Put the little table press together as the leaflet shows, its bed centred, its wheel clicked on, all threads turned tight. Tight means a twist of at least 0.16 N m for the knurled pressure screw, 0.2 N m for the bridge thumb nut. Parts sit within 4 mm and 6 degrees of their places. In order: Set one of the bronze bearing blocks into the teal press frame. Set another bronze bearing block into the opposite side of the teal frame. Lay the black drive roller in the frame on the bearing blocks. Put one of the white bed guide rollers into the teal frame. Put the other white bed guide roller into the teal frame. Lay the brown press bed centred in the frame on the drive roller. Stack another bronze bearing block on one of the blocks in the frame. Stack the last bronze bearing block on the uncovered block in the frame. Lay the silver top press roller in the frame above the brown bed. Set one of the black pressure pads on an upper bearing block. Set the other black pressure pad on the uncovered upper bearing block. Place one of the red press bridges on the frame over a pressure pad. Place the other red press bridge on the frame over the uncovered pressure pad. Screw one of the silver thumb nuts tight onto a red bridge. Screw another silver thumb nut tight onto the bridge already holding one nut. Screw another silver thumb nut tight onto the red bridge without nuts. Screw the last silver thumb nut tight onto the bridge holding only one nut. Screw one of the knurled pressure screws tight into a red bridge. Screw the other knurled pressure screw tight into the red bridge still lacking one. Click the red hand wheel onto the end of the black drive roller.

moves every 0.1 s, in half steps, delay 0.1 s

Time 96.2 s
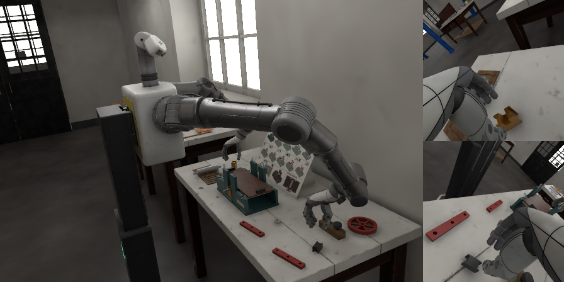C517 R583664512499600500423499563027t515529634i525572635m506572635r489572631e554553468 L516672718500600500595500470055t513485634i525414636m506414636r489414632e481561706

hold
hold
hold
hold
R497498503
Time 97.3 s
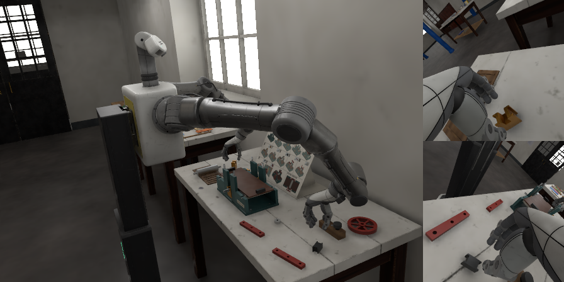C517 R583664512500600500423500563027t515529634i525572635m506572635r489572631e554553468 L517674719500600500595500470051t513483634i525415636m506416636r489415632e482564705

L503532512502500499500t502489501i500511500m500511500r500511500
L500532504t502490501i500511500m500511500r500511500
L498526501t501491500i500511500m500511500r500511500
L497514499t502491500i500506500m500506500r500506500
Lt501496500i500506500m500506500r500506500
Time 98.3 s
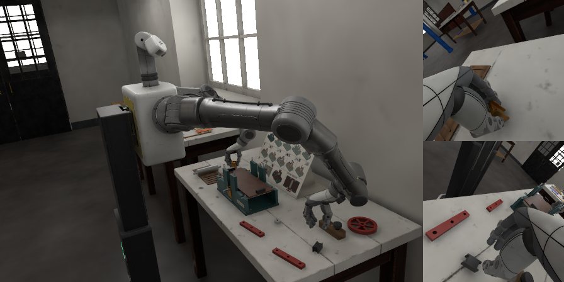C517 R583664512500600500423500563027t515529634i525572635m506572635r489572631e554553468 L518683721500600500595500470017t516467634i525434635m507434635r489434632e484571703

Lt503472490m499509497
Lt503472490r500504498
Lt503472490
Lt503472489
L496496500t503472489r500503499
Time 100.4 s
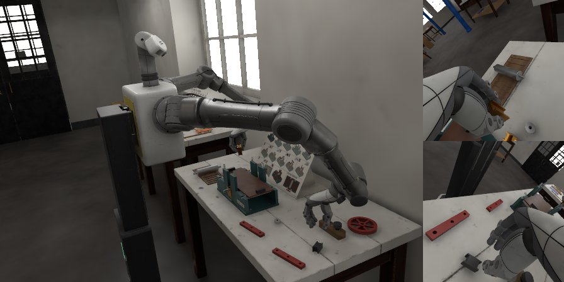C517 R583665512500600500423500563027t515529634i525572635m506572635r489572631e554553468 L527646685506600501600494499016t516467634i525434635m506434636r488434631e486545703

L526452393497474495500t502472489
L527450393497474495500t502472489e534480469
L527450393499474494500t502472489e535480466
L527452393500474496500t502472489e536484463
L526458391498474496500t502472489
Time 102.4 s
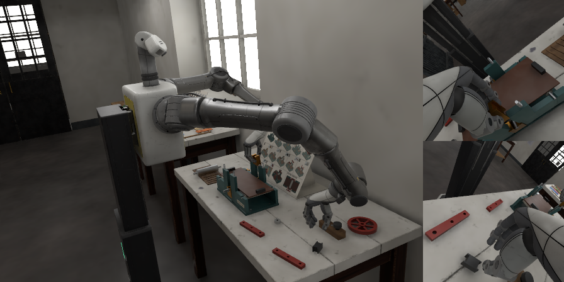C517 R583665512500600500423500563027t515529634i525572635m506572635r489572631e554553469 L542643635512599504592487537016t516467634i525434635m506434635r488434631e504548685

L498502501t501472489
L501500502t501472489
L501498502498500501500t501472489
L501500502497500503500t501472489
L502502504495500509500t501472489
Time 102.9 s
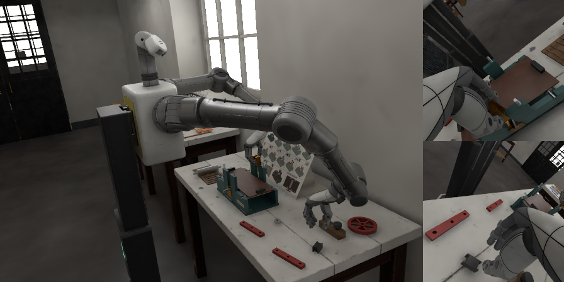C517 R583665512500600500423500563027t515529634i525572635m506572635r489572631e554553468 L542644635511599503592489537016t516467634i525434635m506434635r488434631e504550684

L503506503493500514500t501473490r501504499
L503510503494500516500t501473490
L502508504494500511500t501472489
Lt501472489
Lt501473490
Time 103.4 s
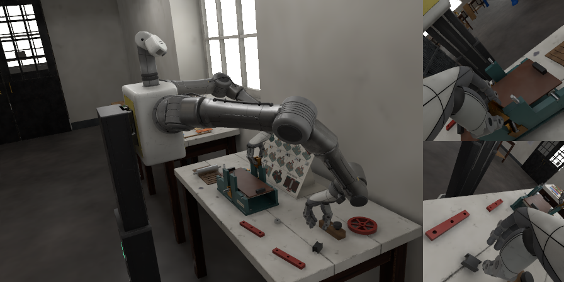C517 R583665512500600500423500563027t515529634i525572635m506572635r489572631e554553469 L543647635499600498593501537016t516467634i525434635m506434635r489434632e506556682

Lt501473490
Lt501472490
L498504501t501472489
L498518501t501472489
L498532501501502497500t501473490
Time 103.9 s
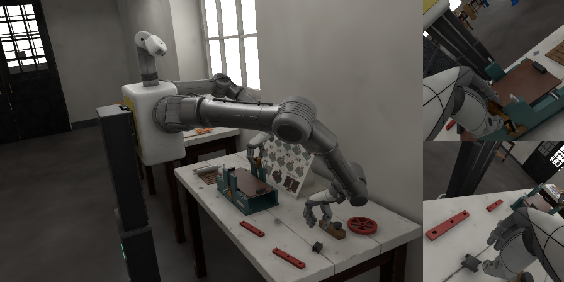C517 R583665512500600500423500563027t515529634i525572635m506572635r489572631e554553469 L543649635500600498593501537016t516467634i525434635m506434635r489434632e506557681

L498544501t501473490
L499548503t501473490
L499548503t501473490
L499538503t501473490
L499526503t501473490
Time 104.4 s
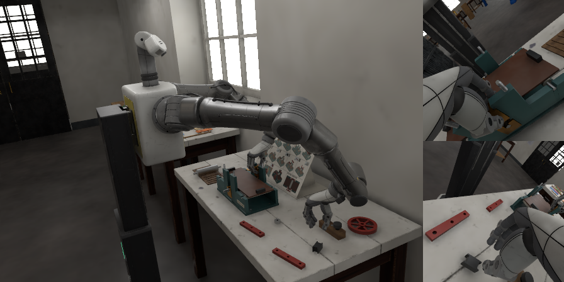C517 R583665512500600500423500563027t515529634i525572635m506572635r489572631e554553469 L543661635500600499593500537016t516466634i525434635m506434635r489434632e507566678

L500512500t501473490
Lt501473490
L499498503t501473490
Lt501473490
Lt501473490
Lt500486496i498508498m500505498r500502499
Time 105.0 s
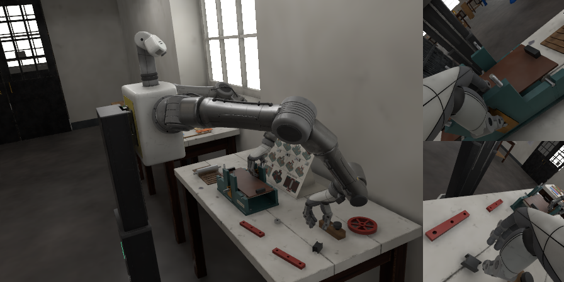C517 R583665512500600500423500563027t515529634i525572635m506572635r489572631e554553469 L543663635501600499593500536016t516467634i525434635m506434635r489434632e507567678

Lt500501500i500501500m500501500r500501500
Li500499500m500499500r500499500
Lr500499500
L499500503500500500500t500501500i500500499m500499500r500499500
Li500500499r500499500
L498488501t499505500i500496500m500495500r500495500
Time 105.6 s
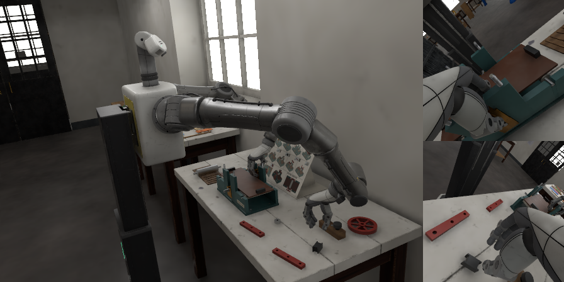C517 R583665512500600500423500563027t515529634i525572635m506572635r489572631e554553469 L544663636500600499593500536021t515469634i525431635m506431636r489432632e507567678

L498468501t499507500i500491500m500491499r500490499
L496438500t499509500i499487500m500488499r500488499e503454507
L496410500t498510500i500489500m500489500r500488500e500436513
L486404517501490502500t498510500i500491500m500491500r500490500
L466420546502470504500t499507500
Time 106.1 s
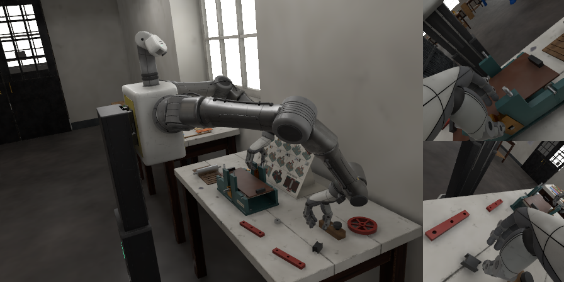C517 R583665512500600500423500563027t515529634i525572635m506572635r489572631e554553468 L543648636501600499593499537046t514480634i525417635m506418635r489418631e505554683

L451454576504450505500m500497500
L447494595507434506500
L451524600506424508500
L464540594504420509500
L477548588504420509500
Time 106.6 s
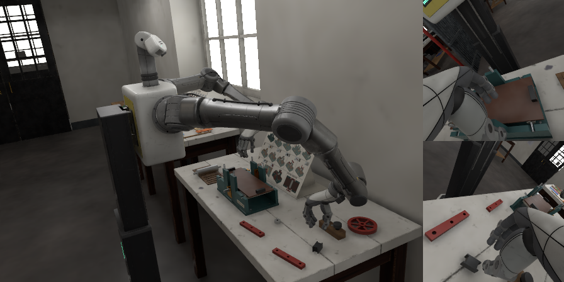C517 R582664512500600500423500563027t515529634i525572635m506572635r489572631e554553468 L532644658495600503558500581054t513485634i525414635m506414635r489413631e483552706

L487552581504422509500
L497554574502420510500e447534529
L508558569500420509500
L517562560500424509500
L522568547499432507500
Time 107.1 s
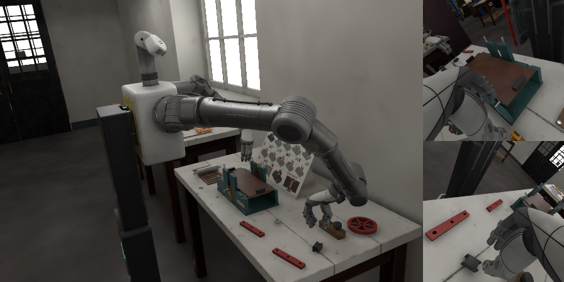C517 R583665512500600500423500563027t515529634i525572635m506572635r489572631e554553469 L531659678483599497486501599055t513485634i525414635m506414635r489413631e469562713

L521564532500450504500
L514552516501472502500
L507534501500488500500
L501514497501496497500
L499502498
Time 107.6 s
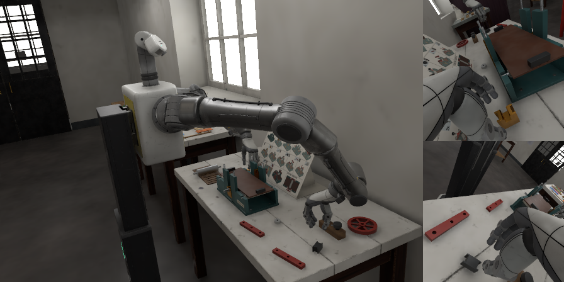C517 R583665512500600500423500563027t515529634i525572635m506572635r489572631e554553469 L535672684481598490455500589055t513485634i525414635m506414635r489413631e468572712

hold
hold
hold
hold
L499498498
hold
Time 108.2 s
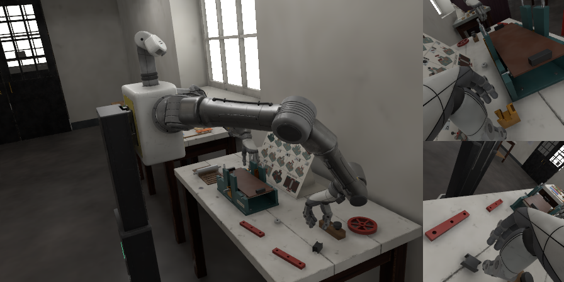C517 R583665512500600500423500563027t515529634i525572635m506572635r489572631e554553469 L535673684482598491455500589055t513485634i525414635m506414635r489413631e468572712

hold
hold
L489510494t501495500i500503500m500504500r499503500
L480522490t501492500i500507500m500507500r499507500
L478528490500502500500t502489500i500510500m500510500r500510500
L481530491t502489500i500511500m500511500r500511500
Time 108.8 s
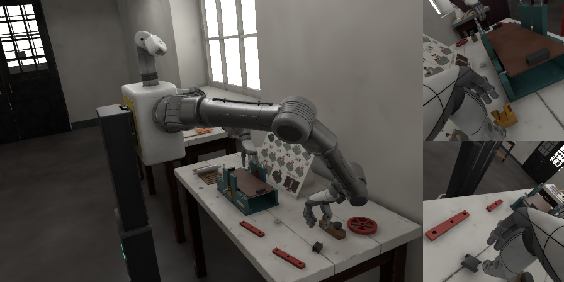C517 R583665512500600500423500563027t515529634i525572635m506572635r489572631e554553469 L533676683482598491455500589044t514479634i525418635m506419635r488418631e467574712

L485530492t502489500i500511500m500511500r500511500
L491526495t502490500i500511500m500511500r500511500
L495516498t502491500i500510500m500506500r500510500
Lt500502500i500505500m500506500r500505500
L496498500500500500500t500494498i499502499m500502499r500501500
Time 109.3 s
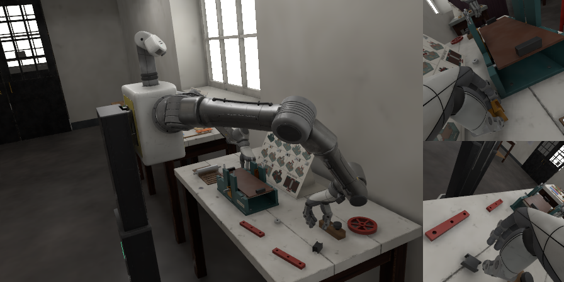C517 R583665512500600500423500563027t515529634i525572635m506572635r489572631e554553469 L531682681482598491455500590019t515468635i526433636m506433636r489433632e467578711

Lt502482494i498507497m500504498r500502499
Lt503471489i498511495m500505496r500503499
Lt503471489i498514495m500507497
Lt503472489i498516494m500509496r500504499
Lt503473490
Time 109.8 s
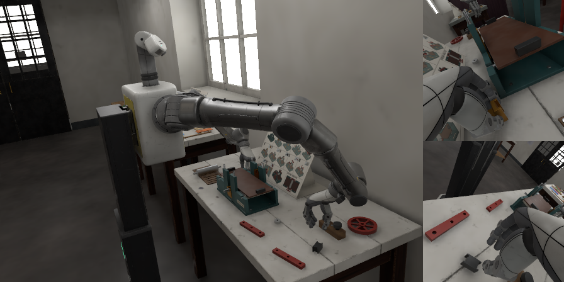C517 R583665512500600500423500563027t515529634i525572635m506572635r489572631e554553469 L530682681481598491455500590016t516466634i525433635m507433635r488434632e466578711

L500494500t503473490
L498474501t503473490m499509497
L498448501t503473490
L498416501t502473490
L496392502t502473490r500505498
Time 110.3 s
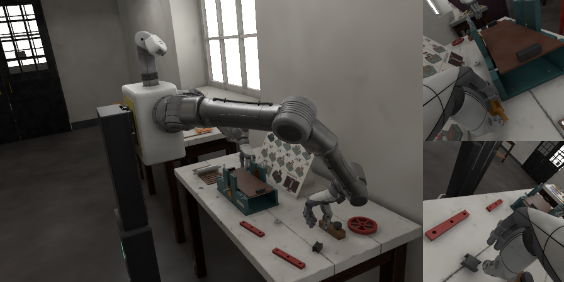C517 R583665512500600500423500563027t515529634i525572635m506572635r489572631e554553469 L531672681482598491455500590016t516466634i525433635m506434636r488434632e465570714

L497378503500502500500t502473490
L496372506498504501500t502473490
L495372509499508503500t502473490r500504499e489418510
L494374511501512502500t502473490e490420502
L490376511501524502500t502473490e497426497
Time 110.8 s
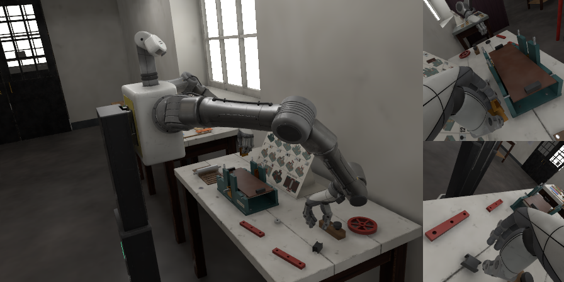C517 R583665512500600500423500563027t515529634i525572635m506572635r489572631e554553468 L530642683481598492459499591016t516466634i525433635m506434636r488434631e459547718

L480390505501540502500t502473490i498515495
L474444477505560502500t502473490r501505498
L465506443508576503500t502473490
L463534411505580502500t502473489
L463538392505576502500t502473489
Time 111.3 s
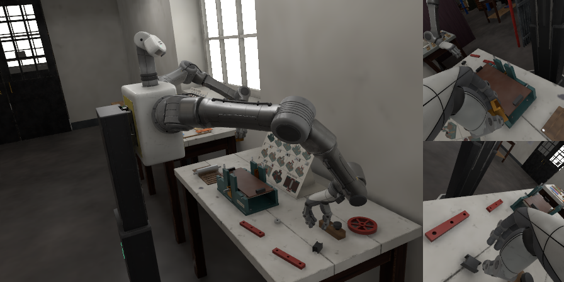C517 R582664512500600500423500563027t515529634i525572635m506572635r489572631e554553469 L523628677481598507509495599016t516466634i524433635m506434636r489435631e468539714

L462528381506570499500t502473489r500504499
L462516374505566497500t502473490e586498447
L462504374504562498500t501473490e590494436
L461496377504558498500t501473490r500505498e588490428
L461488382501554497500t501473490e583488422
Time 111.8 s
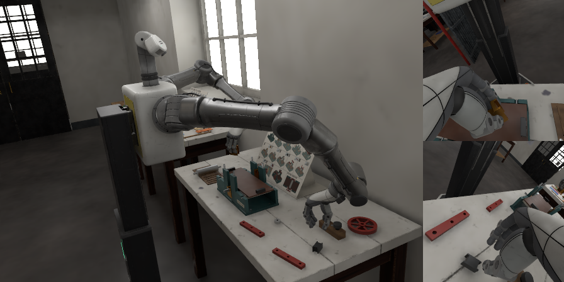C517 R583665512500600500423500563027t515529634i525572635m506572635r489572631e554553469 L513634641493597523570489570016t516466634i524433635m506434636r489434632e491537699

L462486390501552497500t501473490e576490421
L464502409501546497500t501473490e568504422
L470522430499536498500t501473490
L481536463499522498500t501473490
L490542489t501473490
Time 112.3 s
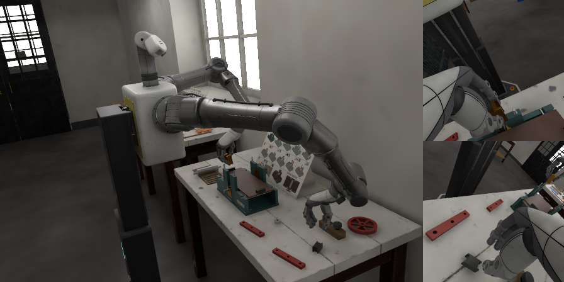C517 R583665512500600500423500563027t515529634i525572635m506572635r489572631e554553469 L506636620504597525591486540016t516466634i524433635m506434636r489435631e507539680

L496526500t501473490
Lt501473490
Lt501473490
Lt501473490
L498498501t501473490
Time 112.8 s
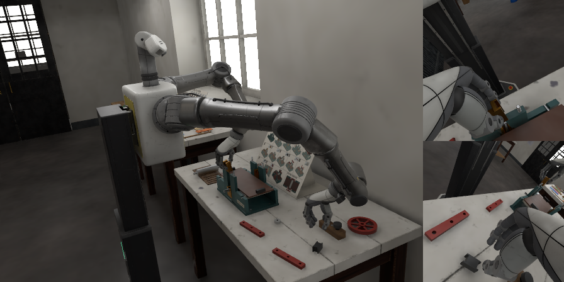C517 R583665512500600500423500563027t515529634i525572635m506572635r489572631e554553469 L506641619504597524591486539016t516466634i524433635m506434636r489435631e508542679

Lt500473490
L498500501498504501500t500473490
L500502500497510503500t500473490
L500502500498510505500t500473490i499515495
L498504501t500473490
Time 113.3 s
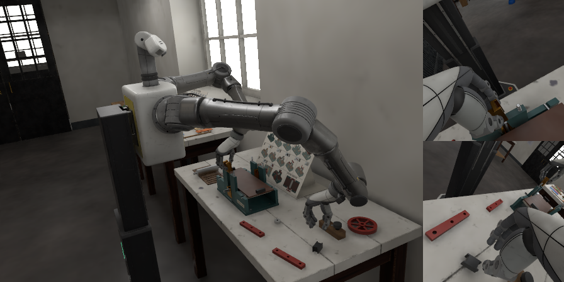C517 R583665512500600500423500563027t515529634i525572635m506572635r489572631e554553469 L506642619503597523593489535016t516466634i524433635m506434636r489435631e508543679

L497504499t500473490
L497506499t500473490
L496504502t500473490
L499502503t500473490
Lt500473490
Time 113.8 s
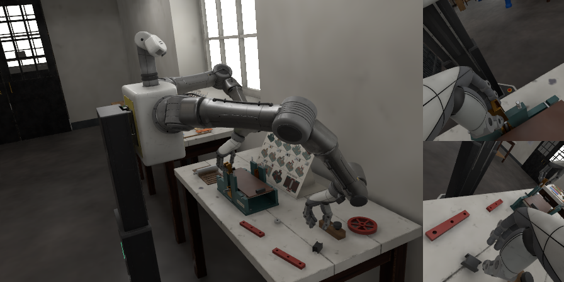C517 R583665512500600500423500563027t515529634i525572635m506572635r489572631e554553469 L507643619503597523593489534016t516466634i525433635m506434636r489435631e509545678

L501498502t500473490
L502500504497500503500t500473490
L502504504495500509500t500473490
L504508505493500514500t500474490
L504510505494500516500t500474490
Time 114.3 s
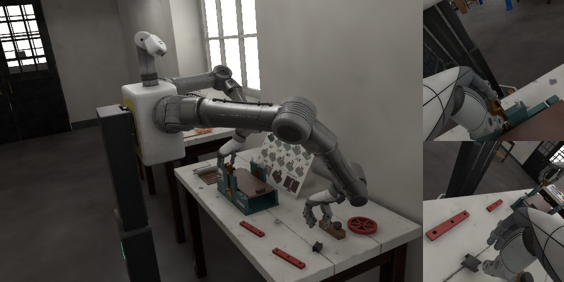C517 R583665512500600500423500563027t515529634i525572635m506572635r489572631e554553469 L507644619498598521594495534016t516466634i525433635m506434636r489435631e508549679

L502508504494500511500t500474490
Lt500474490
L498498501500500500500t500474490
Lt500474490
Lt500474490
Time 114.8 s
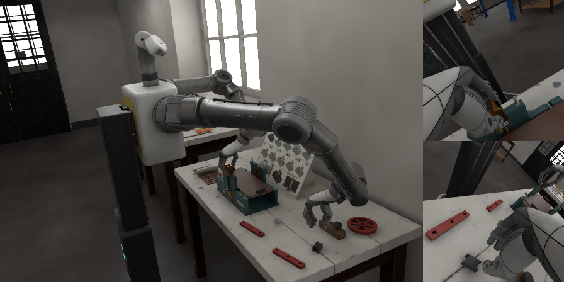C517 R583665512500600500423500563027t515529634i525572635m506572635r489572631e554553469 L508646620490598518594503535016t516466634i525433635m506434636r489435631e508552679

L498506501t499474490
L496518500501502497500t499474490
L496532500t499474490
L496544500t499474490
L496550502t499474490
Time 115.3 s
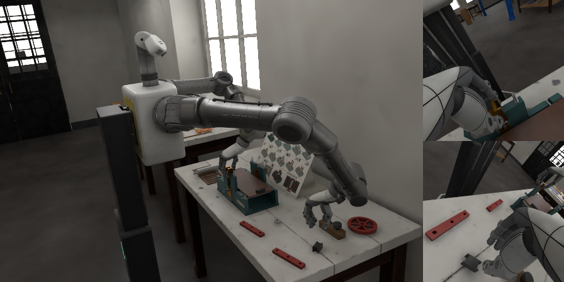C517 R583665512500600500423500563027t515529634i525572635m506572635r489572631e554553469 L508652619491598518594502534016t516466634i525433635m506434636r489435631e509557677

L496548502t499474490
L497538499t499474490
L497524499t499474490
L496510502t499474490
L496502502t499474490
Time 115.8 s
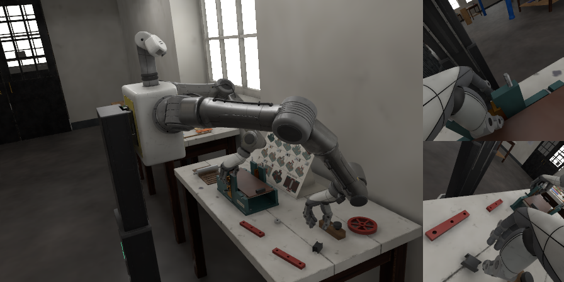C517 R583665512500600500423500563027t515529634i525572635m506572635r489572631e554553469 L508663619491598518594502534016t516466634i525434635m506434636r489435631e509563676

Lt499474490
Lt499474490
Lt499473490
Lt499486496i499507498m500504498r500502499
Lt500501500i500501500m500501500r500501500
Li500499500m500499500r500499500
L498500501
Lt500500499i500499500m500499500r500498500
